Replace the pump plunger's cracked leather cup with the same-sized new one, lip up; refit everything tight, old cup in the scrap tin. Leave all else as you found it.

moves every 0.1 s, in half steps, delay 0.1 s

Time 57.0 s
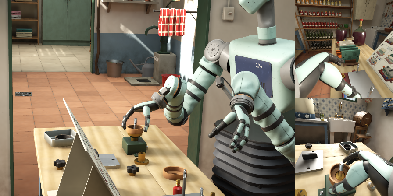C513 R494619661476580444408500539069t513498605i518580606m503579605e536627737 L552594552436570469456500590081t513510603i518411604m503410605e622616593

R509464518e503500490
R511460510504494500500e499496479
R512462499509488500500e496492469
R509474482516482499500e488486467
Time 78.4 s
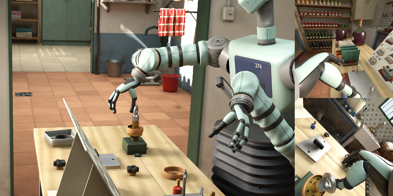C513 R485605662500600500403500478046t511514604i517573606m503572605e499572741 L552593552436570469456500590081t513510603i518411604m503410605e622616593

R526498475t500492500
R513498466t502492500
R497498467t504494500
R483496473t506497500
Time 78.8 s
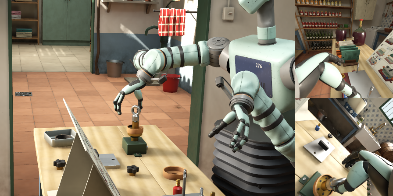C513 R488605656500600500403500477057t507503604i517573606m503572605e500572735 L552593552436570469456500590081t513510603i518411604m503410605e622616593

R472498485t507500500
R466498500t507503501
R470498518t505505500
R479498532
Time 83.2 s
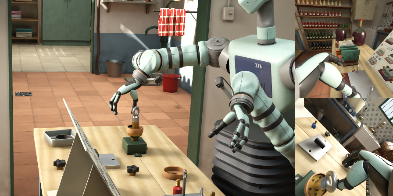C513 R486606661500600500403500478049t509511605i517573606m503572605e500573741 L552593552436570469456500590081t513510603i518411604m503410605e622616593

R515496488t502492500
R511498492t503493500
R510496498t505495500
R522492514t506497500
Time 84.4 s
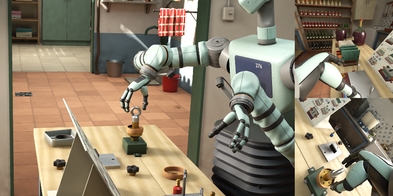C513 R494603660500600500420500441055t513505604i517573606m503572605e500576746 L552594552436570469456500590081t513510603i518411604m503410605e622616593

R502496501500442500500
R501496503498462499500
R502496501498486499500
hold
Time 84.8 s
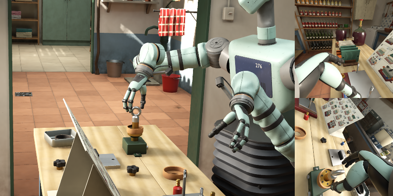C513 R494602660501600500439500420055t513505604i517573606m503572605e501579750 L552594552436570469456500590081t513510603i518411604m503410605e622616593

hold
hold
hold
R501498503500458500500t500505500i500497500m500495500
R502498501502418501500
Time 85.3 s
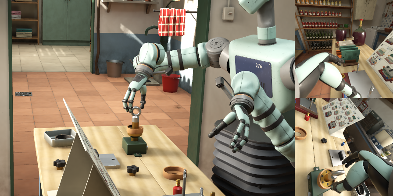C513 R494602660501600500443501418054t513505604i517573606m503572605e501580751 L552594552436570469456500590081t513510603i518411604m503410605e622616593

R501498503499404502500t500505500i500497500e506524501
R501496503497410501500t500505500i500496500m500495500
R499496502497444501500t500504500i500496500m500495500
Rt500504500i500496500m500495500
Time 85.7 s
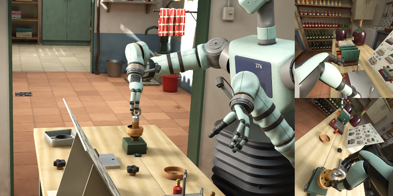C513 R494602660500600500505500400043t513511604i517568606m503566605e502583751 L552594552436570469456500590081t513510603i518411604m503410605e622616593

Rt500504500i500495500m500495500
Rt500504500i500495500m500495500
Rt500504500i500494500m500495500
Rt500504500i500494500m500495500
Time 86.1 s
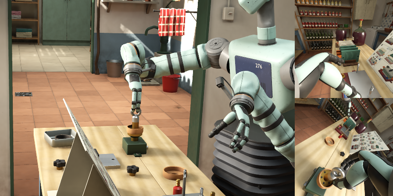C513 R494602660500600500509500400033t513516604i517563606m503560605e502583751 L552594552436570469456500590081t513510603i518411604m503410605e622616593

R502498501t500504500i500494500m500495500
Rt500504500i500493500m500495500
Rt500504500i500493500m500495500
Rt500504500i500493500m500495500
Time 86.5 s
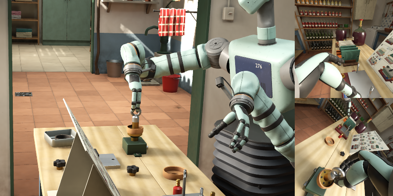C513 R494602660500600500509500400022t513520605i517555606m503554605e502584751 L552594552436570469456500590081t513510603i518411604m503410605e622616593

Rt500505500i500493500m500495500
Rt500505500i500493500m500495500
Rt500505500i500493500m500495500
Rt500505500i500496500m501500500
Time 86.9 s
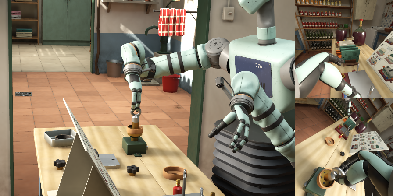C513 R494602660500600500509500400011t513525605i517548606m503550606e502584751 L552594552436570469456500590081t513510603i518411604m503410605e622616593

Rt500505500i500498499
Rt499505500i500499498
Rt499505500
Rt500507498i500489497m500497499
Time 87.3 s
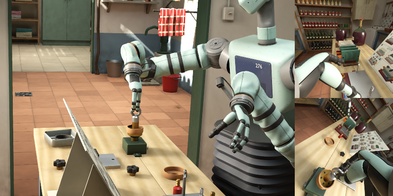C513 R494602660500600500509500400006t513530605i517547607m504550606e502584751 L552594552436570469456500590081t513510603i518411604m503410605e622616593

Rt502519491i499480492m500492496
R502496501500506500500t504525487i498474489m500489495
R503496504500536500500t504528484i497472485m500489494
R502494505500568500500t505531482i498473485m500489495e499490511
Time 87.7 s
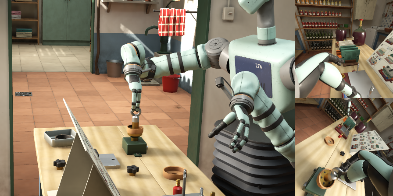C513 R494603660500600500503500400001t513532604i517544606m504548605e502583752 L552594552436570469456500590081t513510603i518411604m503410605e622616593

R502492505500584500500t506534479i497472483m500488494
R502492505500588500500t507534479i497473484
R502492505500588500500e492476473
R503492504500588500500
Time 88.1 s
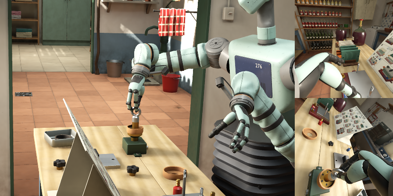C513 R494603660500600501444501417000t512532604i518543606m501548605e501579750 L552594552436570469456500590081t513510603i518411604m503410605e622616593

R503492504500590500500
R504492505500590500500
R503492504502588501500
R504492502502586501500
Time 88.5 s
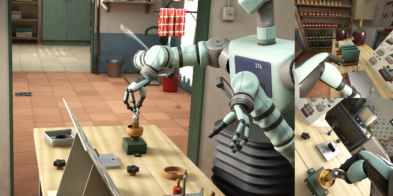C513 R494603660501600500405501469000t512532604i518543606m501548605e499569738 L552594552436570469456500590081t513510603i518411604m503410605e622616593

R505492503501580503500
R505492503500570500500m503486493e514400439
R504492502500556500500e523384444
R503490504500532500500t511534479i497476485m504483491e519424465
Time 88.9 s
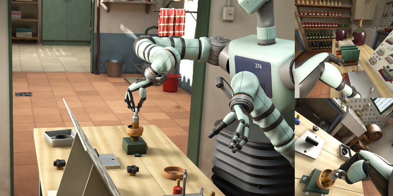C513 R494603660500600500403500524000t508533603i518541605m499551605e502548726 L552594552436570469456500590081t513510603i518411604m503410605e622616593

hold
hold
hold
Rt508522490i498486493m498489495
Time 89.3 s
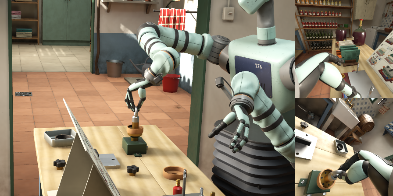C513 R494603660500600501405500533000t508533603i518540605m506551605e503544724 L552594552436570469456500590081t513510603i518411604m503410605e622616593

R504488502t501504499i500498499m499498499
Rt500499500i500501500m499501500
R505486503t500499500i500501500m500501500
R504474502t501499499i500501499m500502499
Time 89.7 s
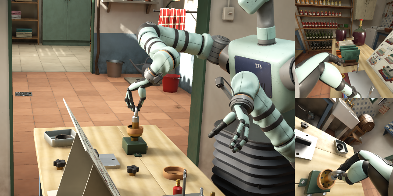C513 R494603660500600500405500533005t507531604i518543606m505553606e503544725 L552594552436570469456500590081t513510603i518411604m503410605e622616593

R503460504t501498500i499500499e507470499
R503440504t502493500i500509499m500507500e513450500
R501426503t503488501i500517500m499512500e516444504
R501428503t503484501i500521500m499516500e520446501
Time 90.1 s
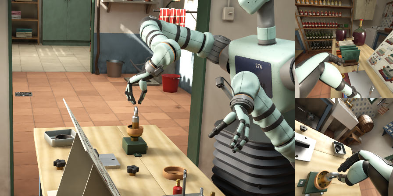C513 R494592660500600500405500533013t509527604i518548605m505557605e506533726 L552594552436570469456500590081t513510603i518411604m503410605e622616593

R501440503t503482501i500521501m499517500e519454499
R502454501t502483500i500518500m499515500e513472498
R501468503m499508500
R501482503m500502500
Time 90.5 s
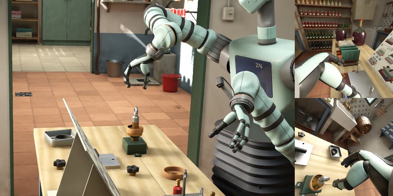C513 R494581660500600500405500533054t512507605i518572606m504576606e509526726 L552594552436570469456500590081t513510603i518411604m503410605e622616593

hold
Rm500498500
Ri499500500
hold
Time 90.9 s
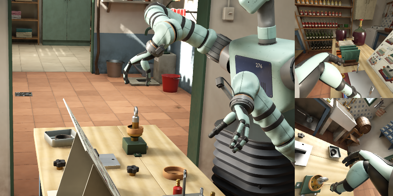C513 R494580660500600500405500533060t512503604i518576605m504576606e509525726 L552594552436570469456500590081t513510603i518411604m503410605e622616593

hold
hold
hold
hold
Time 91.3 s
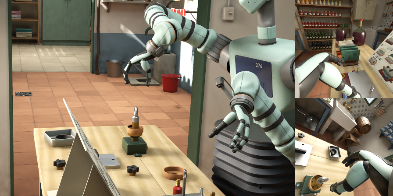C513 R494580660500600500405500533060t512503604i517576605m504576606e509525726 L552594552436570469456500590081t513510603i518411604m503410605e622616593

hold
hold
hold
hold
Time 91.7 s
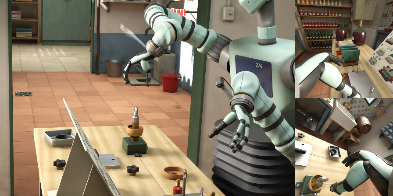C513 R494580660500600500405500533060t512503604i517576605m504576606e509525726 L552594552436570469456500590081t513510603i518411604m503410605e622616593

done
